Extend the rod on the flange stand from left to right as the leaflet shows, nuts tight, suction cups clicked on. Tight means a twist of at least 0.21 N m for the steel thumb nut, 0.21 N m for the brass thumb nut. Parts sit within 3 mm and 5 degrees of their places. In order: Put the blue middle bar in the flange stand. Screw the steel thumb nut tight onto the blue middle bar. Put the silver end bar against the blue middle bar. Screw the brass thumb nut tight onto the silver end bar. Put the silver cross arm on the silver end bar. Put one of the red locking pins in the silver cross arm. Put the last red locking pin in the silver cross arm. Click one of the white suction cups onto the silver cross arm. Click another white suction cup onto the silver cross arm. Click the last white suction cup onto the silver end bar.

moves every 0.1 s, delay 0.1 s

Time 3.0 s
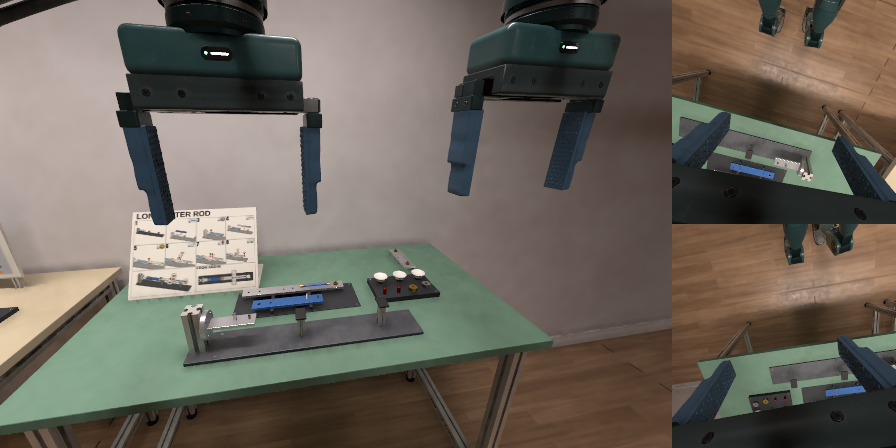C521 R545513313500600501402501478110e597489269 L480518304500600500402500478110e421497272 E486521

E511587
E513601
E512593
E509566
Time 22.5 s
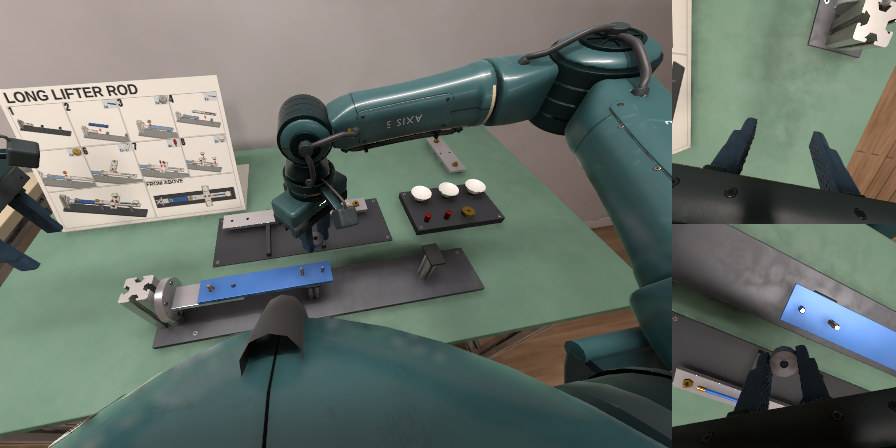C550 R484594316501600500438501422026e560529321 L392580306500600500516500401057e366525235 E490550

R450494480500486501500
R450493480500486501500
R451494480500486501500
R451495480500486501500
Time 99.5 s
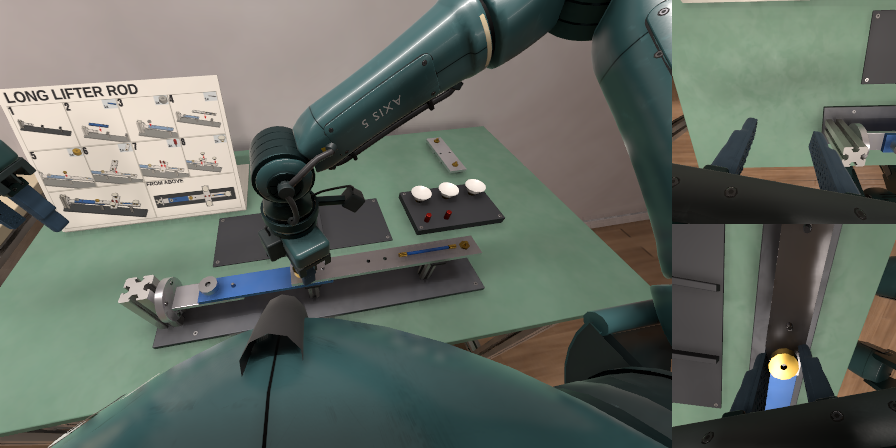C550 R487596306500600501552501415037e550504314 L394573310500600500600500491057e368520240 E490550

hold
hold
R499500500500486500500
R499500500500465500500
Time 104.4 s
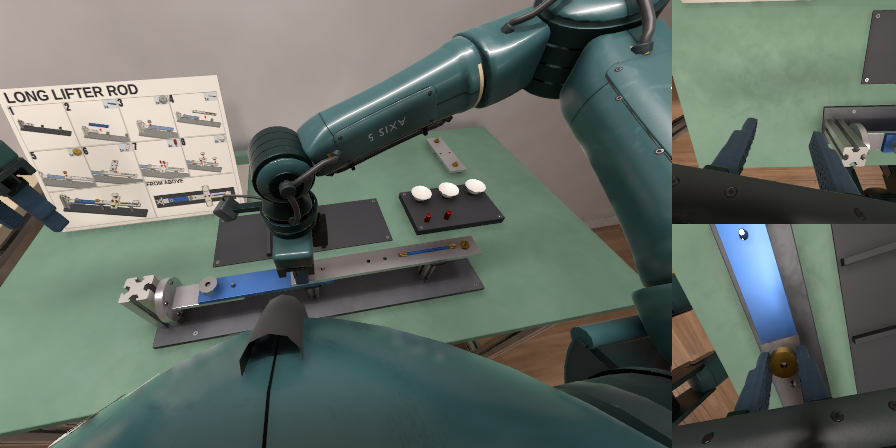C550 R487596306500600501510499599026e555516319 L394573310500600500600500491057e368520240 E490550

R501501500500552500500
R501501500500552500500e496491497
R501501500500551500500
R501501500500551500500
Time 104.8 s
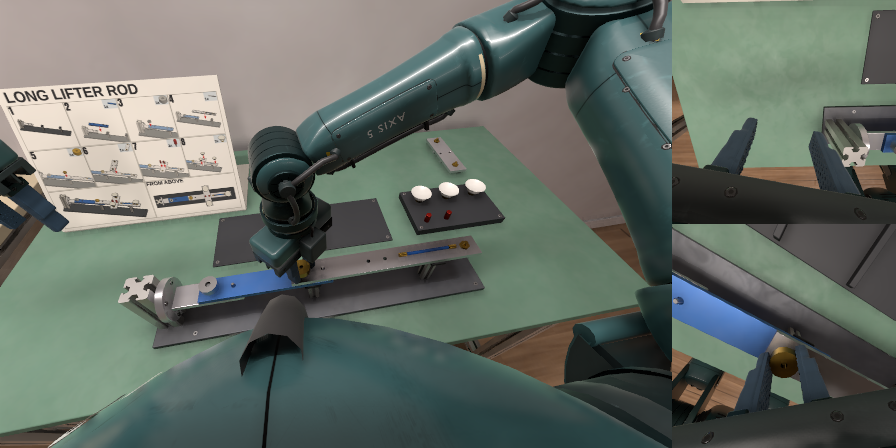C550 R487596306500600501576499565026e554513318 L394573310500600500600500491057e368520240 E490550

R501501500500552500500
R501501500500552500500
R501501500500551500500
R501502500500551500500e495489496
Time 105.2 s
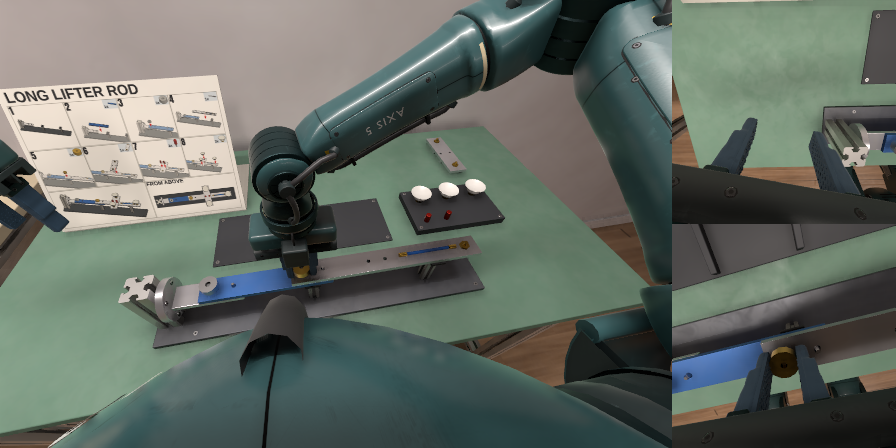C550 R487596306500600501600500493026e553510317 L394573310500600500600500491057e368520240 E490550

R501502500500538500500
R501502500500518500500
hold
hold
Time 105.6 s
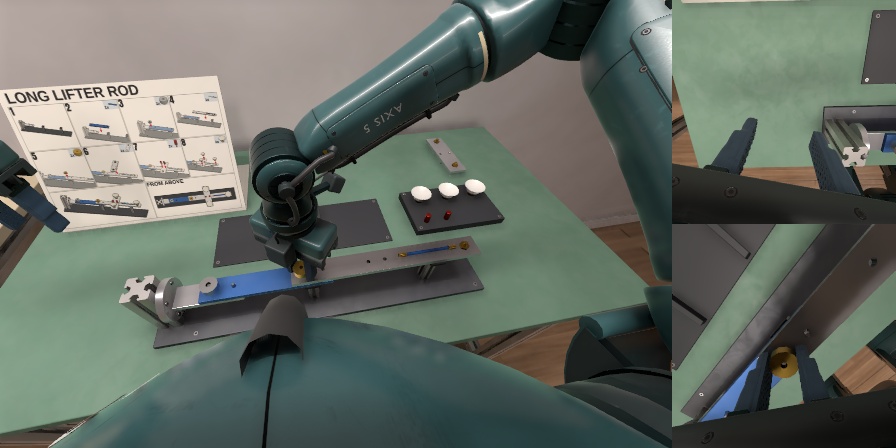C550 R486596306500600501588501452026e552508316 L394573310500600500600500491057e368520240 E490550

R501502500500519500500
R501502500500535500500
R501502500500527499500
R501502500500511499500
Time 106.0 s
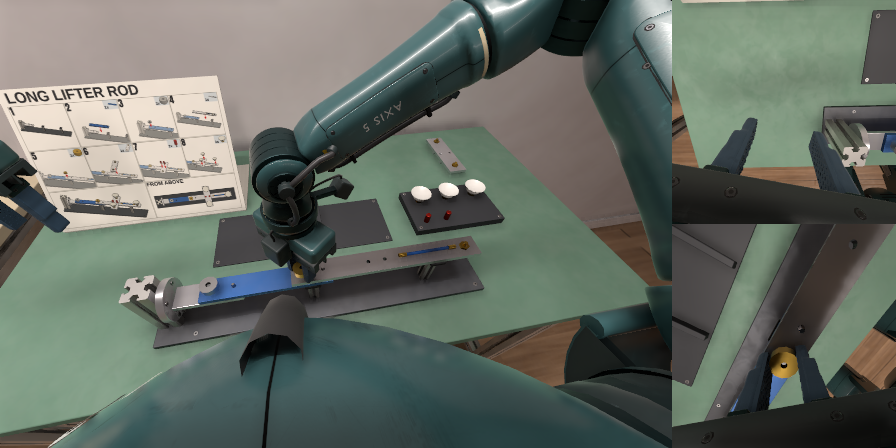C550 R486596306500600501570501428026e551506316 L394573310500600500600500491057e368520240 E490550

hold
hold
R500500500500500500500
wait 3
R500500500500500500514
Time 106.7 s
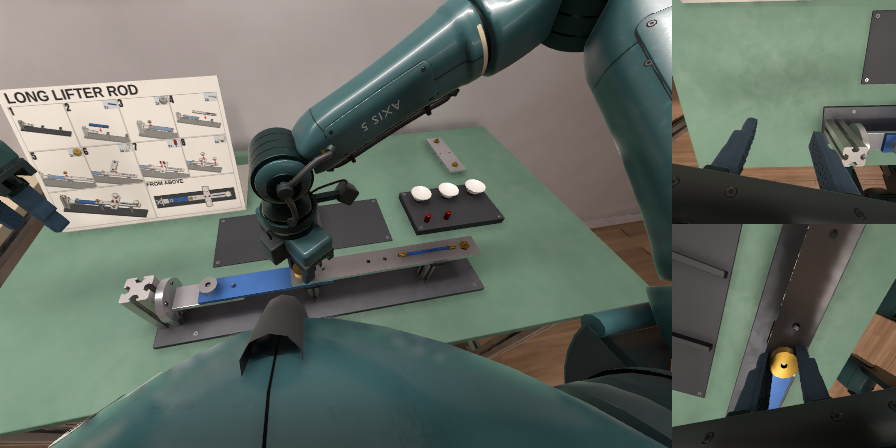C550 R486596306500600501567501426026e551506315 L394573310500600500600500491057e368520240 E490550

hold
hold
hold
hold
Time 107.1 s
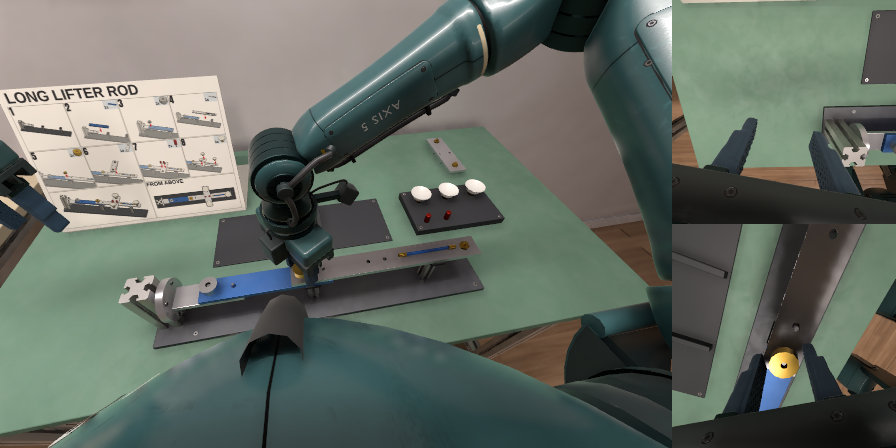C550 R486596306500600501567501425040e551506315 L394573310500600500600500491057e368520240 E490550

R500497500
R501492500500501500500
R501487500
R500484500
R500480500
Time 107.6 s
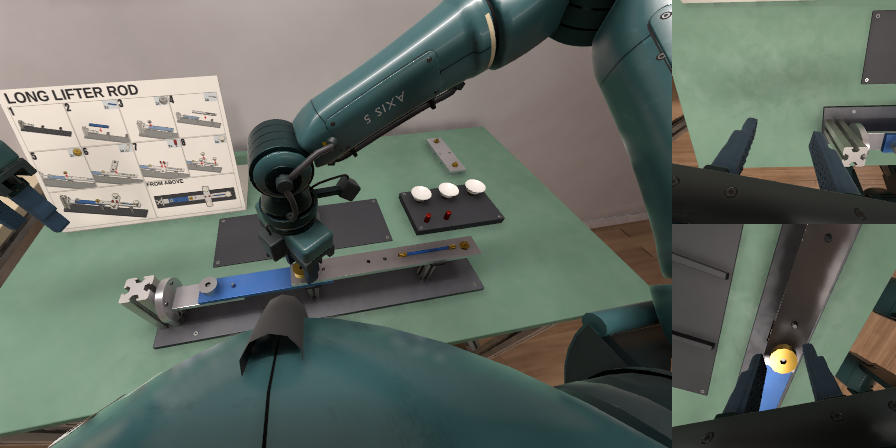C550 R487591306500600501566501425040e553504314 L394573310500600500600500491057e368520240 E490550

R500477500
R499480500
R499486500500499500500
R500492500
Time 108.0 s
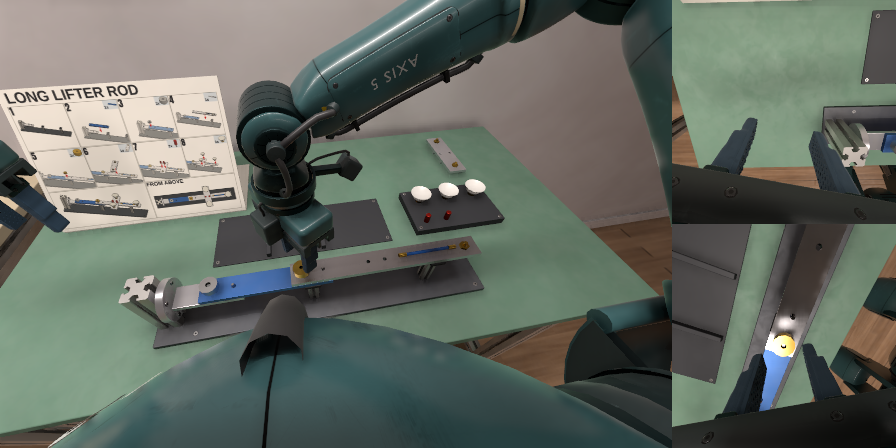C550 R486583306500600501566501425040e555500313 L394573310500600500600500491057e368520240 E490550

hold
R500500500
hold
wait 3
B500497502
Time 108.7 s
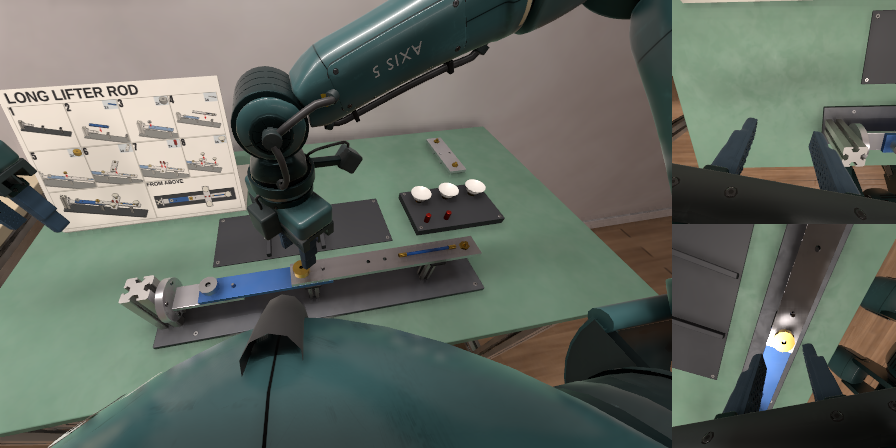C550 R486582306500600501567501425040e555500312 L394573310500600500600500491057e368520240 E490550

B500493504
B500489506
B499485508
B499481510
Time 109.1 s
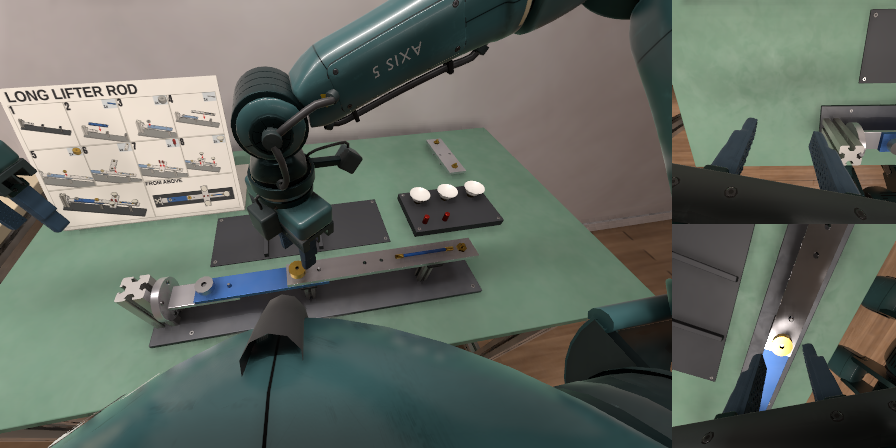C550 R486582306500600501567501426040e555500312 L394573310500600500600500491057e367520240 E490550

B500477512
B500474514
B500471515
B499469517
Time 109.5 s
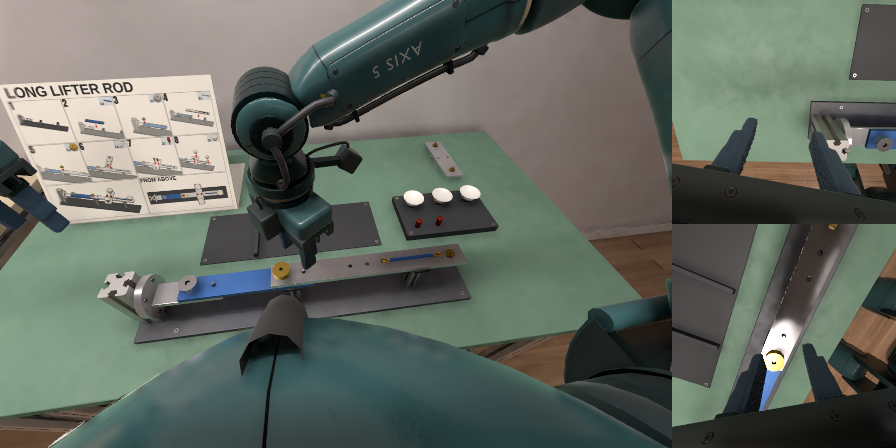C550 R486582306500600501567501426040e555500312 L394573310500600500600500491057e368520240 E490550

B499467518
B499465519
B500463520
B500462521
